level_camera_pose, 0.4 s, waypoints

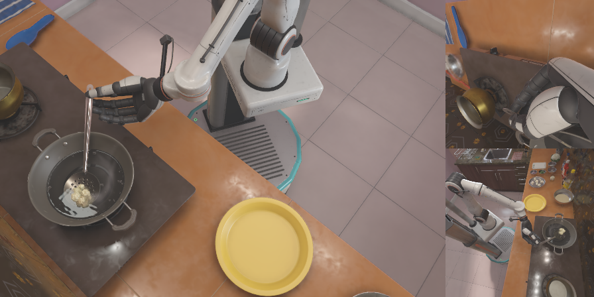R -289 866 614, -99 0 -15, -5 93 36, 2, tips 20 53 177, 29 74 178, 5 77 178, -18 75 173, -39 75 155. Camera 1122, 6 88 47, 100 -6 0
R428716404401500485495593536002t500500500i500500500m500500500r500500500l500500500

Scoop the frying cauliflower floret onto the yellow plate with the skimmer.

R427717403400505503506590543021t501493500i501513500m500510500r500513500l500513500
